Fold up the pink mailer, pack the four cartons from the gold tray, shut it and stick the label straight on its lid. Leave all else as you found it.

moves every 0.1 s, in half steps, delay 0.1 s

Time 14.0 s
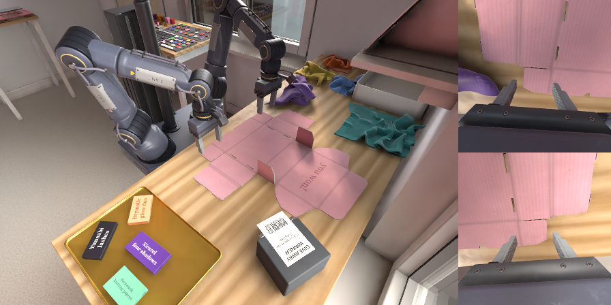C542 R477643411504600504431505428070e400560412 L529643465497600497431495428070e493561531

R500552504 L490552499
R502554504 L490554497
R503536506 L492536495498500500500
R507516511 L491516491
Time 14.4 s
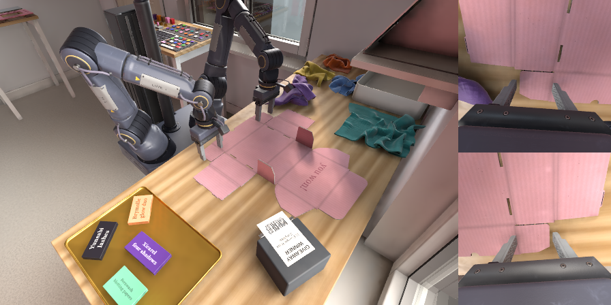C542 R478653411504600504431505428070e405561410 L528653464497600496431495428070e495561528

R509504513 L487504491
R509504513 L487504491
L491502493
R505494509 L492494495498500504500
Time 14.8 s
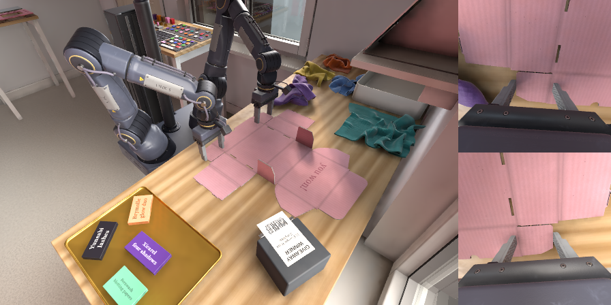C542 R478653412502600502431503428072e406561410 L527653463498600497431497428071e495561528

R505486509 L491486493
R505476509505500494500 L491476493496500504500
R507470511507500493500 L489470491493500505500
R511464513511500489500 L487466489489502511500
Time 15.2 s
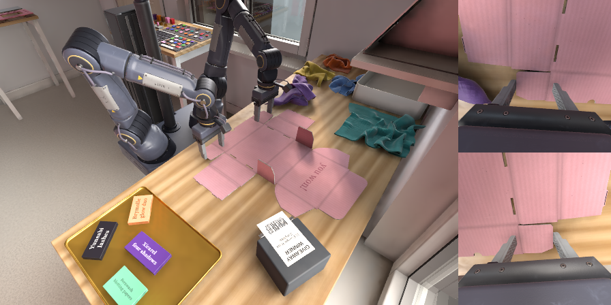C542 R479650412503600504431505428072e405561411 L527650463497600497431495428072e495561529

R514460518518500482500 L484460484482502516500
R520454524525500474500 L478454478473500523500
R527450531531498469500 L471450471467500531500
R534452540536498466500 L462454464464502534500
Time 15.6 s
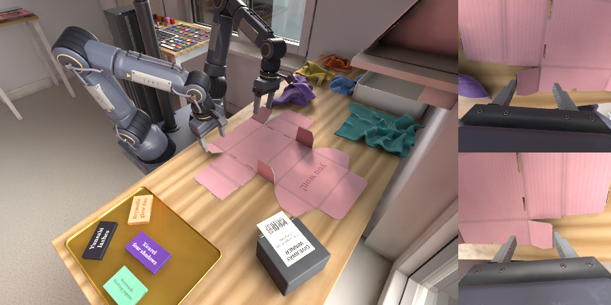C542 R481641415515598515432521430073e399561412 L525641461485598484433479429072e492561532

R543462549538500464500 L454462455462502536500
R549482555536500468500 L449482448466500533500
R551508556529500473477 L447508446471500527478
R541548547515498488500 L456546455484502514500
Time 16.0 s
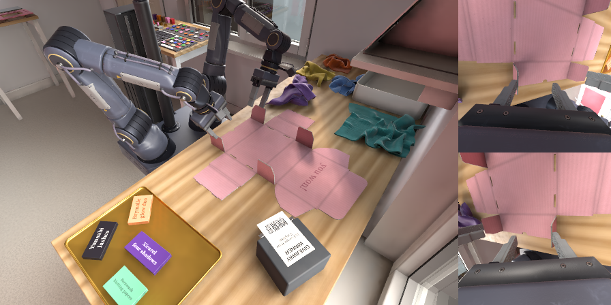C542 R489632423536586536440551438068e393561412 L517632453466587463440450437068e491561534

R529578531500500502474 L469578469500502502475
R514566518487500511500 L482566484511500489500
R505554509482500514500 L490556495518500484500
R500534504487500511500 L496532498513500487500
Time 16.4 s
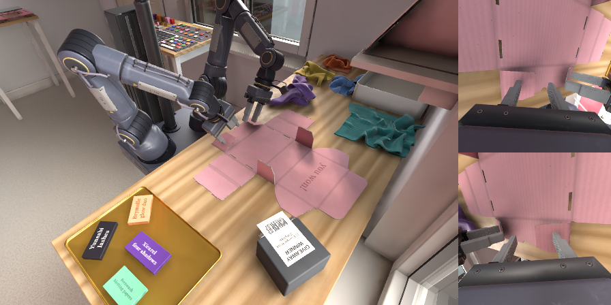C542 R494647429531589533438545436070e405561409 L511647447468589468438455436044e495561528

L498512500
hold
hold
hold
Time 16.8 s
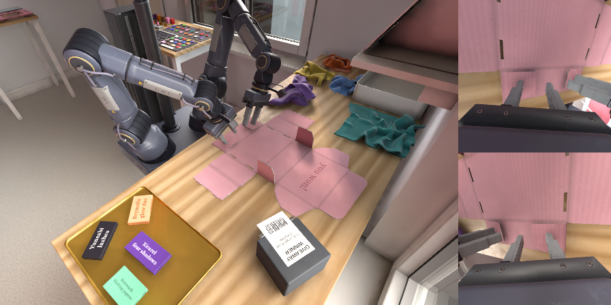C542 R494649428529591529437541434045e406561410 L511649447471591470437459434044e496561527

hold
R496476500509500495500 L503476506493500505500
R489448491511500491505 L512450515491500507506
R476438477500500498500 L523438527498500500500
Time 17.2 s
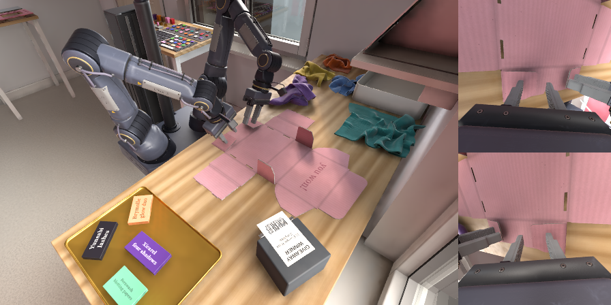C542 R493644427531589533438545436044e402561410 L513644448469589468438455436044e494561530

R469442469489500509526 L529442533511500489526
R469444469480500520500 L529444531522500480500
R473444467473500525538 L529444527527500475529
R482462446478500522500 L552462522520500480500
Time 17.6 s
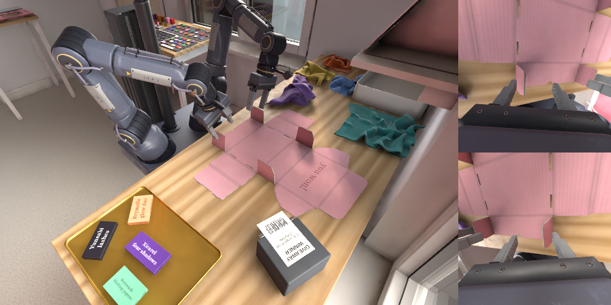C542 R487632421520596521434529431082e398560412 L519632455480596480433472431084e491561533

R486484420487500513500 L579484516513500487500
R488496402491500509500 L597496514509500491500
R488496400491500507500 L597496514509500493500
R490496402493500507500 L597496516507500493500
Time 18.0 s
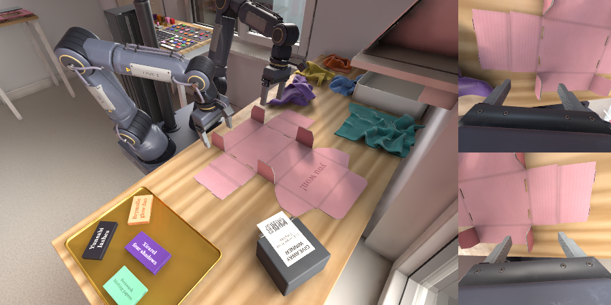C542 R484630402512598513432518429092e401561410 L538629458488598487432482429092e497561526

R490498404493500507500 L595498516507500493500
R490510406491500507500 L591510516507500491500
R491528415491500507500 L585528513509500491500
R493560447491500507500 L553560510509500493500
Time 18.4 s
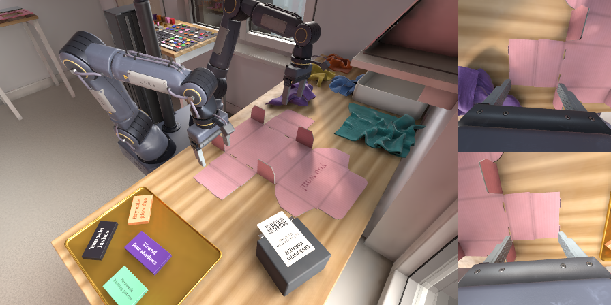C542 R483632382507599508431510428092e406563406 L557632461493599493431490428092e504563518

R496580477491500505500 L522580504507500493500
R496558496494500503500 L504560502
R498520500
hold
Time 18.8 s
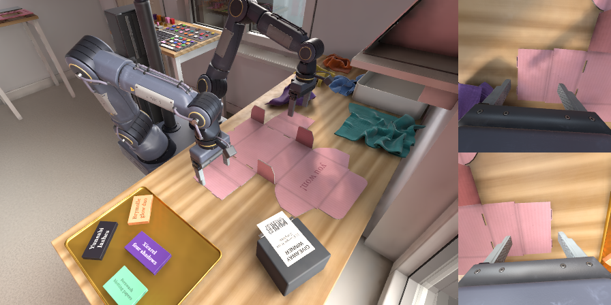C542 R482643379504600504431505428092e409564404 L560643461496600496431494428092e507564515

hold
R500526504 L496526498
R501550506 L494550495
R503554506 L492554495
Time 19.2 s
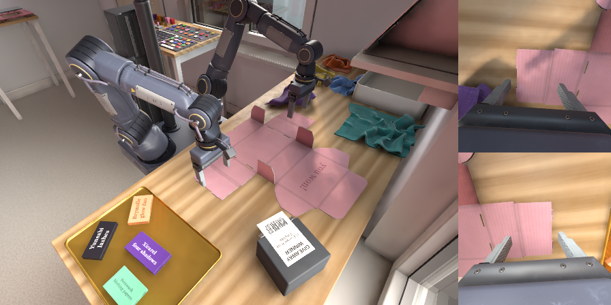C542 R482649380504600504431505428092e411564404 L560649461496600496431494428092e508564514

R503534508 L492534495
R507516511 L489516493500500498500
R509504513 L487504489
R509504513
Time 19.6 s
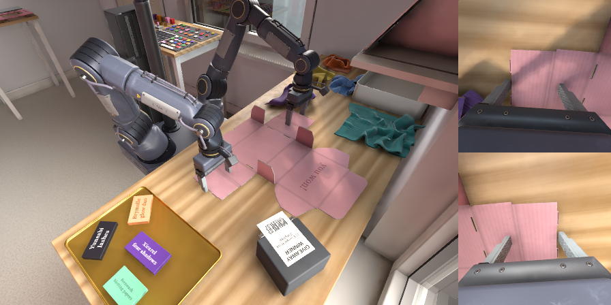C542 R484653381503600503431504428093e413565403 L559653460498600497431496428094e509564512

R507502511 L491502493
R507494511 L491494493
R507484511 L491484491
R507472511505500494500 L489472491495500506500
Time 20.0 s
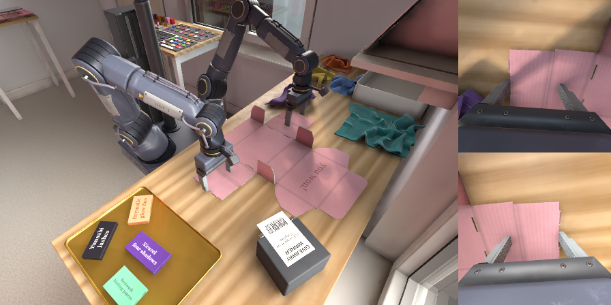C542 R484652381502600502431503428093e413565403 L559652459498600498431497428094e508564513

R509466513507500493500 L487466489493500507500
R512460515513498489500 L484460484487500511500
R516454520520498482500 L480456482480502516500
R522446524529500473500 L476448477471502527500
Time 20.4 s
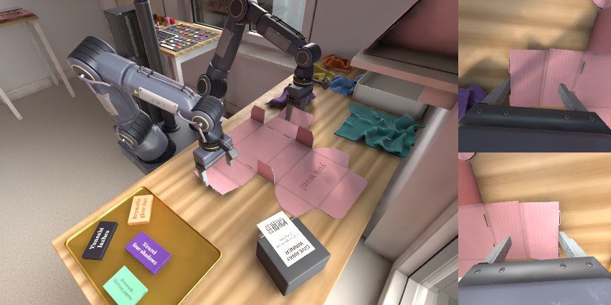C542 R485644382508599509431512428094e410564404 L557644458492599491432488428095e507564515

R527442531536500464500 L471444471464502536500
R534444538543498456500 L464444464455502544500
R540450544549498453500 L456450457451502547500
R540468544551498453500 L456468457451502547500
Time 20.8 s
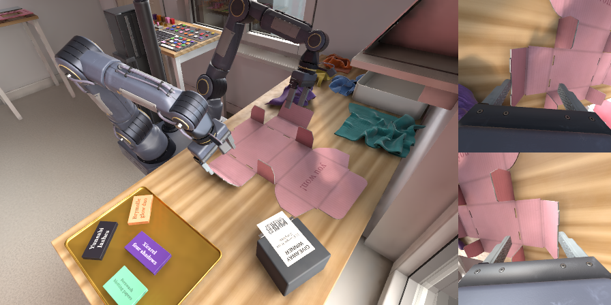C542 R489633386529591530437542435092e404564403 L553633454472591469437458434093e508564517

R534486540547498459500 L462488462455500544500
R521514526527500475500 L476514475473500527500
R511540513507500495500 L489540489495500508500
R503542506482500516500 L492542497518500484500
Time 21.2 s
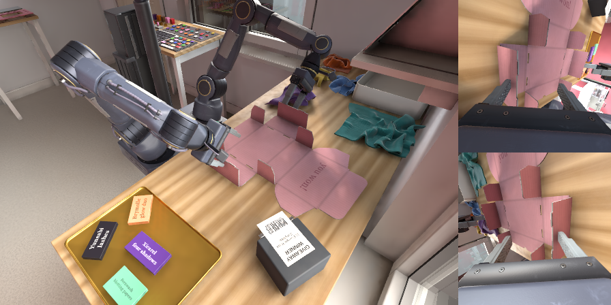C542 R495633392546574549449567447092e402566400 L548633448454574452449433446093e512567517

R498552504462500536500 L494552501536500464500
R500560504451500545500 L494560499547500453500
R502564504449500547500 L496562498551500451500
R504564504453500543500 L496564496547500457500
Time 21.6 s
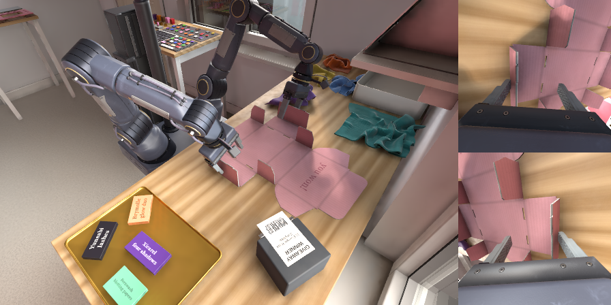C542 R494643393525593527436536433092e408565402 L547643448475593474436464432093e509565516

R506560505460500536500 L495560493538500464500
R507538507476500522500 L493536493521500476500
R507512509 L491510491
R507494509 L491494493500500500500
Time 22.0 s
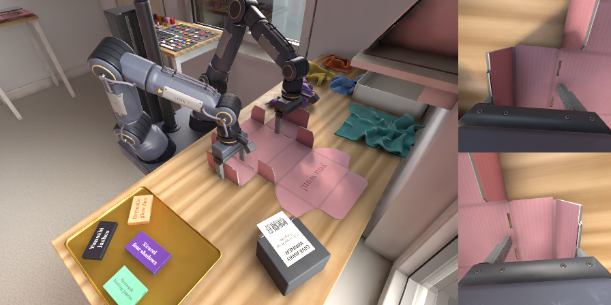C542 R496653394502600503431504428093e423565406 L547653447498600497431496428093e507564509

R505482509 L493482493
R505470509505500494500 L491470493496502504500
R507464511505500492500 L489464491493502505500
R511456513511500489500 L487458489489500511500
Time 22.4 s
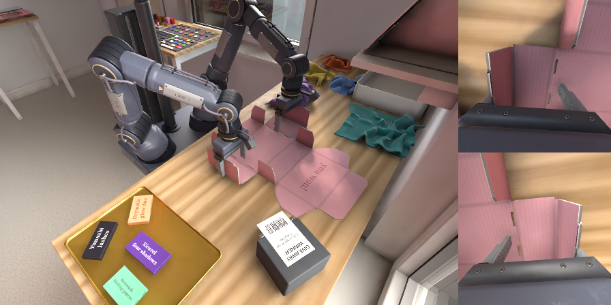C542 R496649394504600504431506428093e421565406 L546648446496600496431494428094e506563510

R516450518516500484500 L484450484482500516500
R522446524520500478500 L476446475478500520500
R529444533525500474500 L467446468475500524500
R536454540527498475500 L462456462473502525500
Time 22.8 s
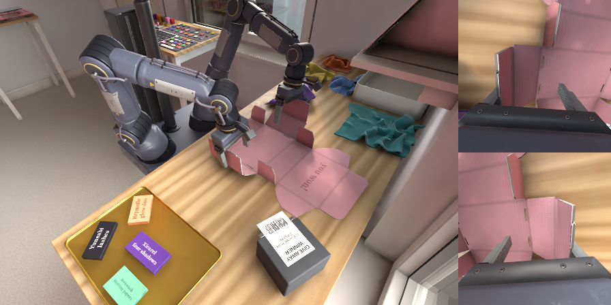C542 R499639397514598515432520430092e417564406 L543639443486598485433480429093e506563512

R538466540525500476500 L462466460473500523500
R536480540520500480500 L462480462480500518500
R531492533514500485500 L465492468487500513500
R518498522509500493500 L478498480491500507500
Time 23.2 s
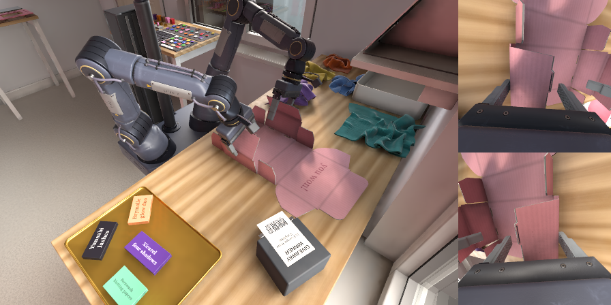C542 R508634406529591530437542434092e415564404 L535634435471591470437458434093e506563514

hold
L498498500
R500498502500500498500
hold
hold
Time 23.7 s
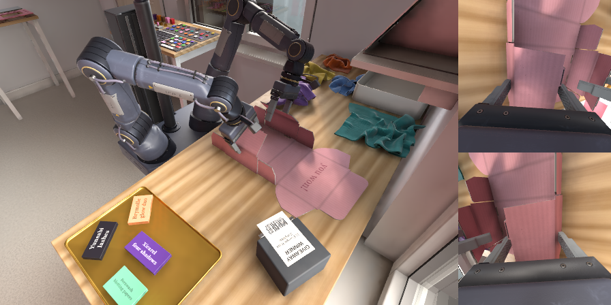C542 R508634407530590532438544435092e416565404 L534634434470590468438456435093e506563514

R476498477 L520498522
R454496455 L541494547
R440484439498500502500 L556484562502500498500
R436470437 L559470567
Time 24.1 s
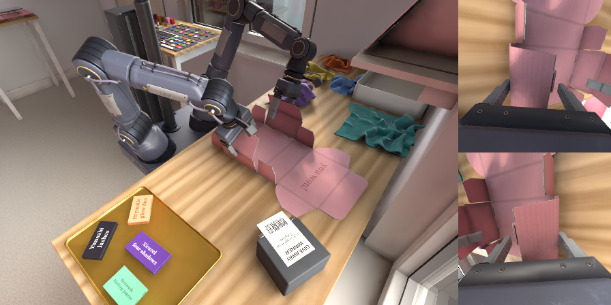C542 R503633401530590532438544435092e410564404 L539633440470590468438456435092e506563516

R446450444493500505500 L552450558507500495500
R454434455491500509500 L544434545509500491500
R467426468489500513500 L531426533511500487500
R476428481487496511468 L517430530512500485460
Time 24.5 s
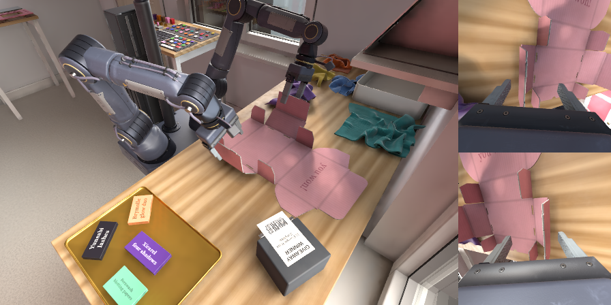C542 R493624391527592528436539433092e405563405 L549624450473592472436461433092e506563517

R488458519484472502500 L478458536506498477460
R496488558485446492500 L439492546498496466460
R500504578485434488500 L418508552492494461500
R506510577485432486500 L415514547490494461460
